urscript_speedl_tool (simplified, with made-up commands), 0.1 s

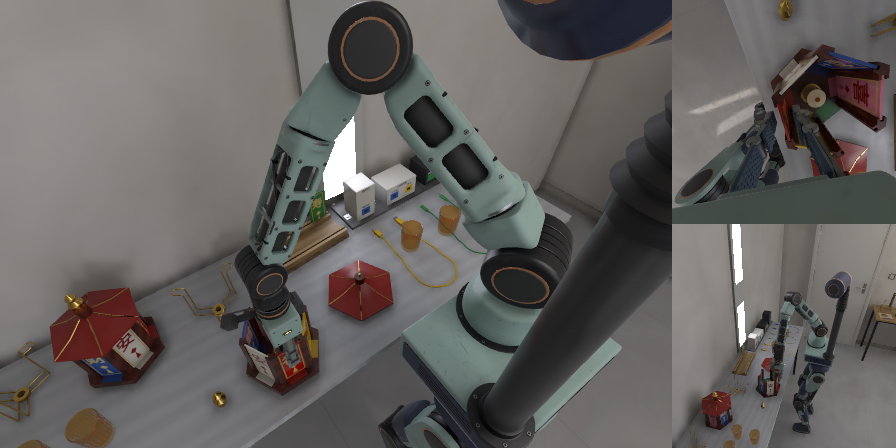R -149 731 349, 0 100 0, -54 0 84, 30. Base. Camera 873, -5 71 70, 100 7 0

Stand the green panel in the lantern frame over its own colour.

speedl(in_tool([-0.021, 0.033, -0.127, 0.00, 0.00, 0.00]), a=5)
rq_move(200)
set_base([0.000, 0.000, 0.00])
